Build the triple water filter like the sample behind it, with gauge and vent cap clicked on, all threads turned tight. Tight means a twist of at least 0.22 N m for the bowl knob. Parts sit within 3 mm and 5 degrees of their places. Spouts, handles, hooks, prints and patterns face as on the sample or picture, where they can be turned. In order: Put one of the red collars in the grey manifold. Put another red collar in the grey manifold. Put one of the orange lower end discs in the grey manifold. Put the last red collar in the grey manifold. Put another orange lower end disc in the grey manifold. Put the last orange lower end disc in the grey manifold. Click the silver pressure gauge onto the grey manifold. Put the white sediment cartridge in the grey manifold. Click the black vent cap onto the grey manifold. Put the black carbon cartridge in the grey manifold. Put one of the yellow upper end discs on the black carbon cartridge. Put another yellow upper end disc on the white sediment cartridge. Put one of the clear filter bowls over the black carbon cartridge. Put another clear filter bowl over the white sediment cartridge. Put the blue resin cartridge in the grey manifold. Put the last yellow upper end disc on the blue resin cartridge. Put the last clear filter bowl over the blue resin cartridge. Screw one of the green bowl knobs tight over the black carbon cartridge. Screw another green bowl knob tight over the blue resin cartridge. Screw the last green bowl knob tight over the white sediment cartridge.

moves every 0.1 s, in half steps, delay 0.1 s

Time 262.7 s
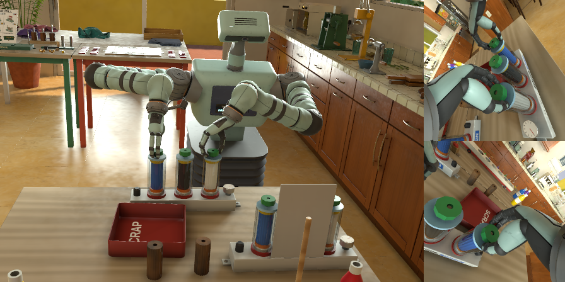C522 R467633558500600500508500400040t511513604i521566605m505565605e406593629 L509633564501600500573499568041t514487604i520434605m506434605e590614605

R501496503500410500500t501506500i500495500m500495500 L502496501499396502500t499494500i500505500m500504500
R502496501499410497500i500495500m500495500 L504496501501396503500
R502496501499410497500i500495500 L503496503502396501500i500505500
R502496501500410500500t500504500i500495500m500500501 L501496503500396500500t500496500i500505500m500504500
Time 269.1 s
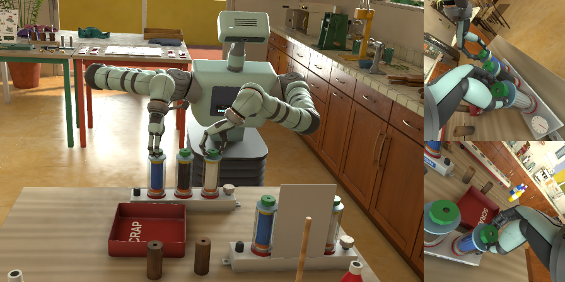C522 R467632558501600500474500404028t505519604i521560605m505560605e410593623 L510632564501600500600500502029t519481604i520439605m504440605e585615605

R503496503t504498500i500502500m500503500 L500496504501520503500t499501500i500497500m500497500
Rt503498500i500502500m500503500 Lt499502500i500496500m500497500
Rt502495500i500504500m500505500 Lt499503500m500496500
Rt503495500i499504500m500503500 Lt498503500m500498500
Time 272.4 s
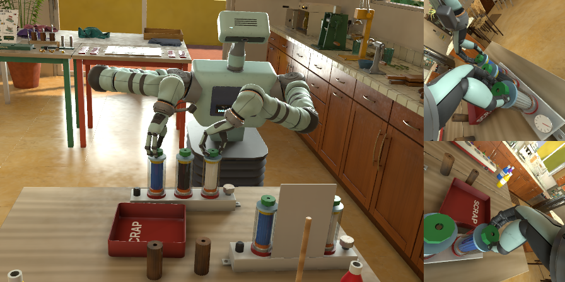C522 R466633558500600500451500413022t503522603i520558605m505556604e414593618 L510632563500600500600500502024t523479604i517440605m503445604e585614605

Ri498491498m500497500
R505494504t518519494 Lt485474489i501519494m502508497
Rm500497499 L501496513
R506496502500500500500i498490497 Lt484473489i501518495
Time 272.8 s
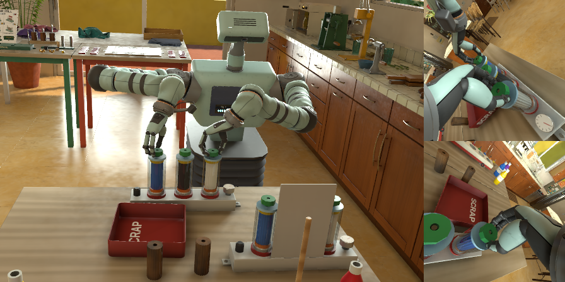C522 R466633559500600500451500413021t506523603i520559605m505555604e413593618 L510632563500600500600500502025t521480604i518440605m503445604e586614605

hold
hold
Rt509511498i499494499m500499500 Lt488474490m502509496
Rt501501500i500499500m500499500 Lt489476491i497515496
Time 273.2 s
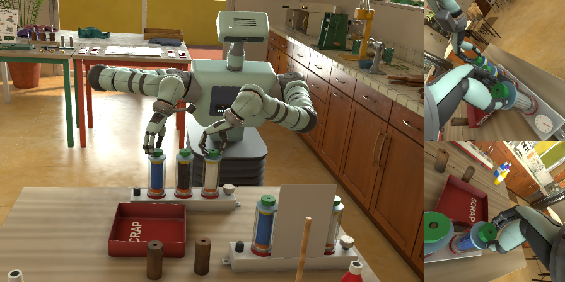C522 R466633559500600500451500413021t507523603i519559605m505555604e413593618 L510632564500600500600500501026t514481604i522442605m504442605e586615605

Rt500498500i501500500m500501500 Lt491478492i498510497m501511496
Rt500497500i500501500 Lt493479493i498508497m500510496
R506496500t502497500i500501500m500502500 Lt493480494i498508498
Rt502497500i499502500m500502500
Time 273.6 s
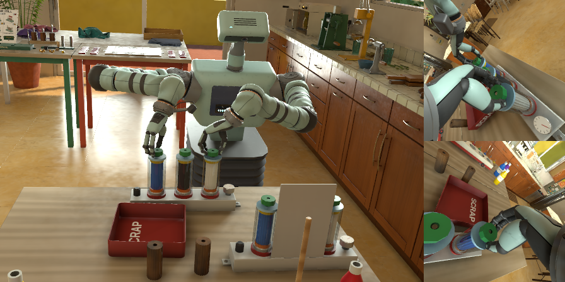C522 R466633559500600500451500413026t505520603i520561605m505557604e414593618 L510632564500600500600500501026t512481604i521443605m505441605e586615605

Rt504491501i500507500m500508500 Lt495476492i498511497m500512496
Rt506491501m500510500 Lt495474490i498512496m500513495
Rt506494501i500504500m500509501 Lt496471489i498514496m500514495
Rt504498501i500499500m500503501 Lt496470488m500515494
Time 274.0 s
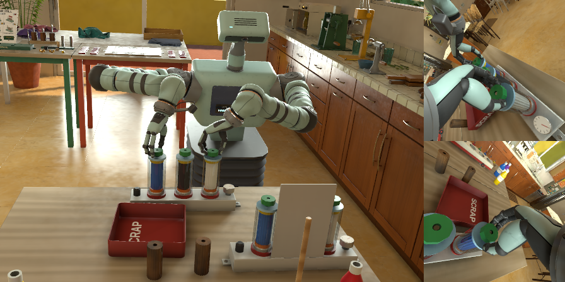C522 R467633559500600500451500413041t510512604i520567605m505565604e414593618 L510632564500600500600500500026t512481604i521443605m505441605e585615605

R504496501500488500500t502501500
R506496500500464500500
R506496500500444500500 Lt496473490i497513496m499514495
R504496501498436499500 Lt495475490i497512496m500513495
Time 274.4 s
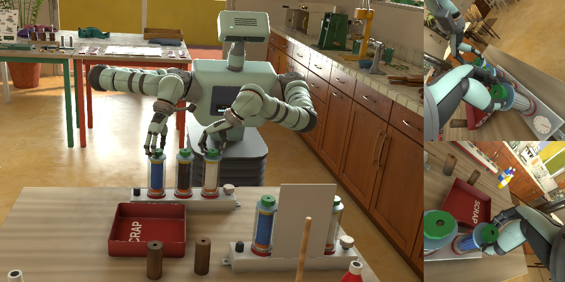C522 R468632559500600501474500403041t513513604i520566605m505566605e411594622 L510632564500600500600500500026t512480604i521443605m506441605e585615605

R504496501498436499500t500502500i500499500m500499500 Lt495477492i498511497m500512496
R504496501500436500500t501511499i500495499m500495499 Lt495478492i498510497m500511496
R502496501500448500500t500503500i500498500m500498500 Lt495478493
R501496503498474499500t501512498i500493499m500494499 Lt495479493m500510496
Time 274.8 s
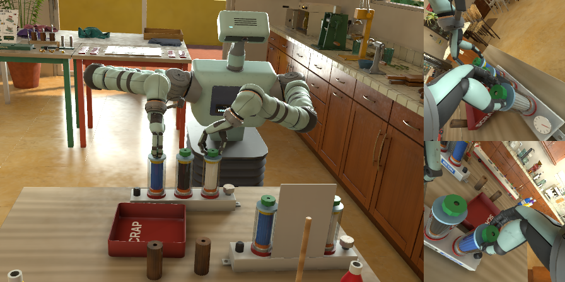C522 R468632559500600500516500401034t513517604i520563605m505564605e406594629 L510632564500600500600500500026t512481604i521443605m506441605e585615605

Rt499497500i500501500m500501500
Rt499496500 Lt495478493m500511496
Rt500503500i500499500m500498500 Lt496476492i498511497m500512496
R502496501t501518496i499491499m500491498 Lt497472490i498513496m500514495
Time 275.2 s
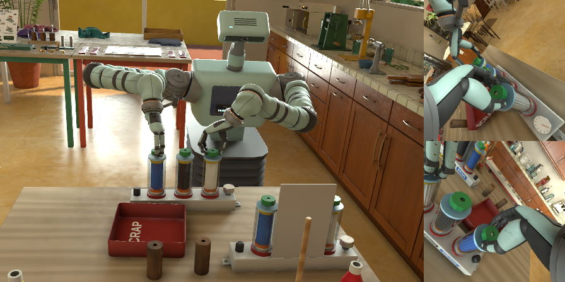C522 R468632559500600499522499402035t513516604i520563605m505564605e406594630 L510632564500600500600500500026t512481604i521443605m506441605e585615605

Rt503530491i499485497m500485496 Lt497471489i498514496
Rt503532488i499485496m500485494
R502498501502512501500t503532488i499485496m500484495 Lt497472489i497513496
R502498501502538501500t503532487m499484494
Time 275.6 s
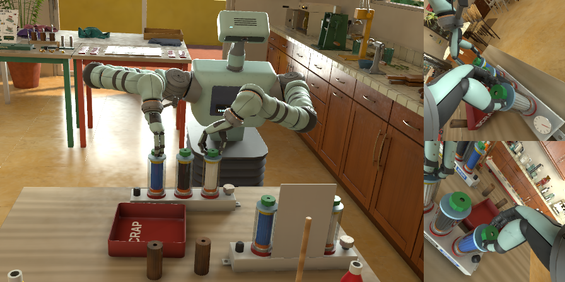C522 R468632559500600500521500402027t513520604i520559605m505561605e406594629 L510632564500600500600500500026t512481604i521444605m506441605e585615605

R504498501500558500500i498485496 Lt497474490i497512496m499512495
R502498501500564500500t506532487 Lt496475491i498511496
R500498500500566500500t510531488 Lt496477492m499512496
R499498502500566500500t514531488m500484494 Li498511497
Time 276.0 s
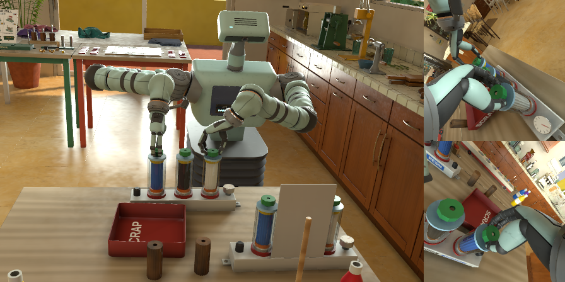C522 R468632559501600500479500402025t504521603i522557605m505561605e411594621 L510632564500600500600500500026t512480604i521443605m505441605e585615605

R499496502499554502500 Lt497476492i498512497
R497496503499528502500t514528489i496489496 Lt497475491i498513496m500513495
Rt514527490i496490497
Rt514526490i496491497
